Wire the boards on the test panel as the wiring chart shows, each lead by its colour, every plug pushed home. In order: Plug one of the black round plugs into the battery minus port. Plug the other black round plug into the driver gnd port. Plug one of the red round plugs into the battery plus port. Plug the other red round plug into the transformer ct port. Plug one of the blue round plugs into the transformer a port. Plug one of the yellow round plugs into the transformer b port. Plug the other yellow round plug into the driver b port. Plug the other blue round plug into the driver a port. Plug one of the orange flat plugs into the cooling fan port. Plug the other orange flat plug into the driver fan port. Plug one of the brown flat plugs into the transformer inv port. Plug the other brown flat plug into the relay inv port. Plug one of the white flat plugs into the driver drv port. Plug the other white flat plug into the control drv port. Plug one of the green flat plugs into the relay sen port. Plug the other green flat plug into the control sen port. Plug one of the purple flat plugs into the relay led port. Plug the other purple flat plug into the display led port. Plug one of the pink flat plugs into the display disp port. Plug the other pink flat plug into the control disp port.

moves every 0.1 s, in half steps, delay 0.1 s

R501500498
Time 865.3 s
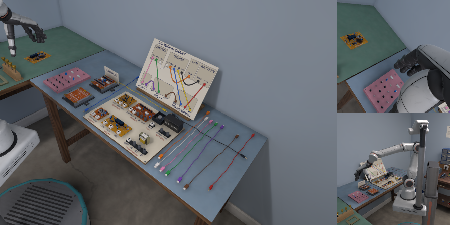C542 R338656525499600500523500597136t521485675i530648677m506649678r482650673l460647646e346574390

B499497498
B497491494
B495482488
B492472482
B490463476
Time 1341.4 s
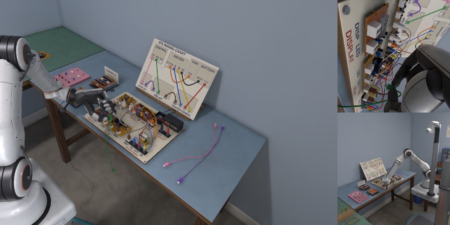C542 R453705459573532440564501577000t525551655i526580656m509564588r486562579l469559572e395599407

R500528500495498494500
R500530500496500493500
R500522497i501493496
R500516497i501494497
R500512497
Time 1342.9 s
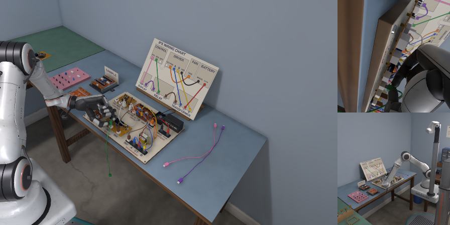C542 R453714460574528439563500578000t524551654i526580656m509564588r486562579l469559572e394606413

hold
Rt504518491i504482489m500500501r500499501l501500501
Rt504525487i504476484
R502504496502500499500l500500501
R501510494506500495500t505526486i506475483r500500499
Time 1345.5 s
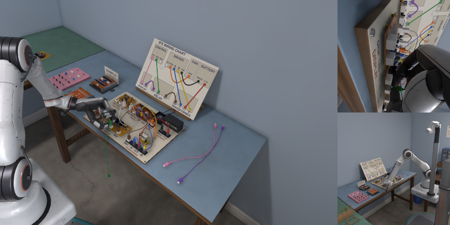C542 R453718460570550449564489576000t520553654i527581657m509564589r486561580l469559572e395600409

R503500495514500520500
R502500496509500514500
hold
hold
hold
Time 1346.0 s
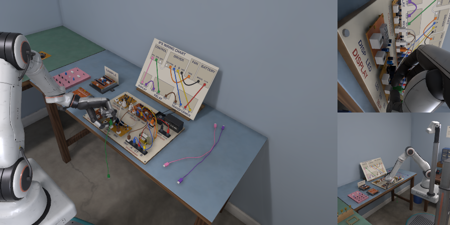C542 R453719460563562454565490576000t520553654i527581657m509564589r486561580l469559572e398594402

hold
hold
hold
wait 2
R502502496506500508500
R502502493513498515500
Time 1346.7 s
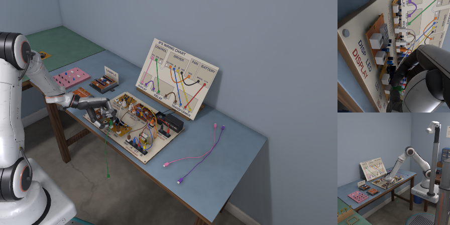C542 R453719460563563454565490576000t520553654i527581657m509564589r486561580l469559572e398594402

R502500493516498520500
R502502493515500519500
R503502495515500519500
R501502494512500518500
R501502494507500512500
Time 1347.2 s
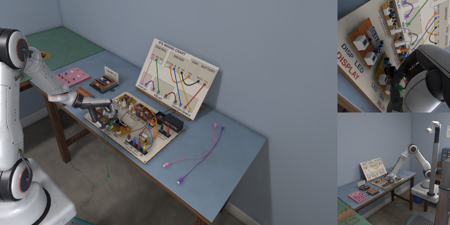C542 R453719460551578465566490575000t520553653i527581657m509564589r486561580l469559572e402587394

hold
hold
hold
R499502496505502496500
R500502497511506494500
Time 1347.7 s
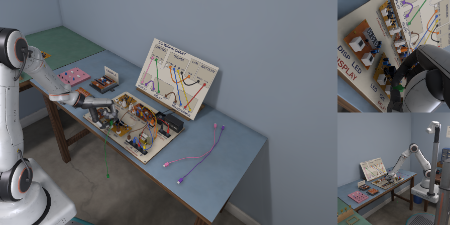C542 R453719460549581467566491574000t520554653i527581657m509564589r486561580l469559572e403585391

R499502496512508493500
R499502496511508491500
R499504496508508491500
R499504496508508491500
R501502494506506495500t510523488
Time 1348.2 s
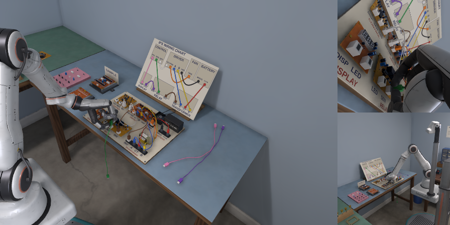C542 R453719460553580471570478568000t519554653i527580657m509564589r486561580l469559572e401587394

hold
hold
hold
R500502497500504497500
R500502497503508495500
R500502497503510495500
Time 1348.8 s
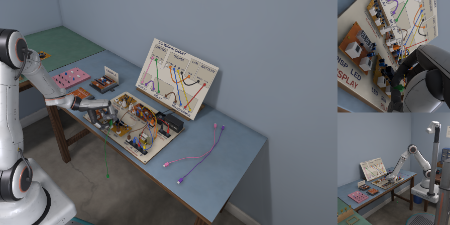C542 R453719460554579471572475564000t519554653i527580656m509564589r486561580l469559572e400589396

R500504497502510493500
R502504499501512494500
R502502499500512497500
R502502499500512497500t512523488i504476484
R502502499499508498500
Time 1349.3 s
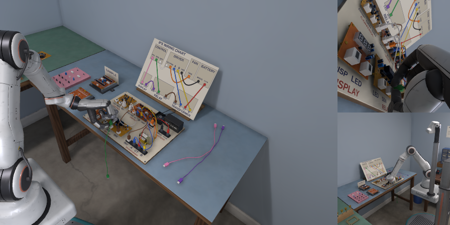C542 R452719460554578467577471557000t518554653i527580656m509564589r486561580l469559572e399591399

R500502497500502500500
R500502497500496500500
R500502497500492500500
R500502497500492500500
hold
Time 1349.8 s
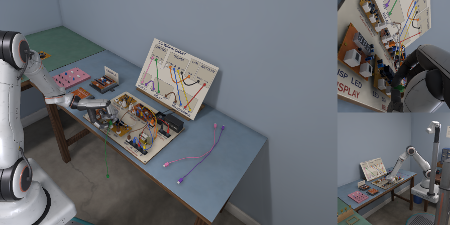C542 R452719460554578467577471557000t519554653i526580656m509564589r486561580l469559572e399591399

hold
hold
R502502496
hold
hold
hold
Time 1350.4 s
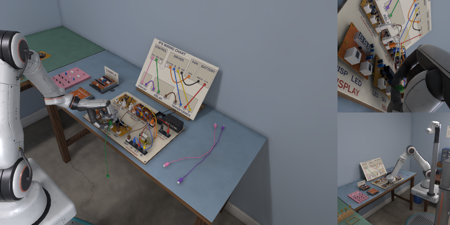C542 R452719460555578468576471558000t519554653i526580656m509564589r486561580l469559572e399591399

R503502495
hold
hold
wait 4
R502504496
R502506496
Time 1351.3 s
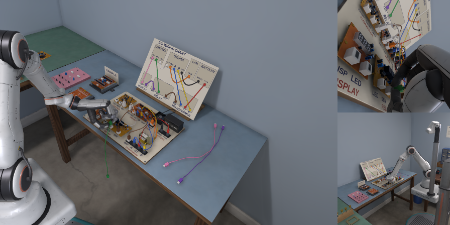C542 R453719460555578468576471558000t519554653i526580656m509564589r486561580l469559572e399591399

hold
R503508495
hold
R503506495
hold
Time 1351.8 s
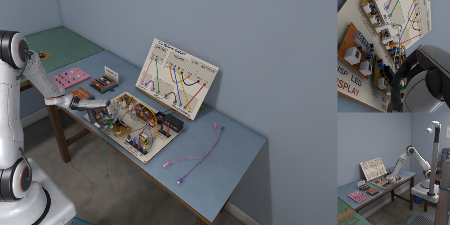C542 R453719460554578468576471558000t519554652i526580656m509564589r486561580l469559572e399591399

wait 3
R502500496
R502502496t512524488i505476485
R503502497
R503500497
hold
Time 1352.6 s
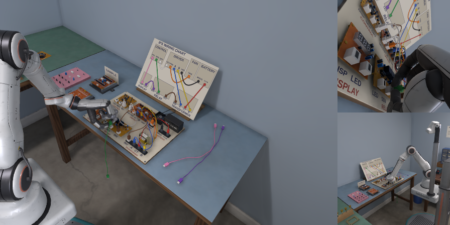C542 R453719460554578468576471558000t520554653i526580656m509564589r486561580l469559572e399591399

hold
hold
R502500496
R502498496
R500496497
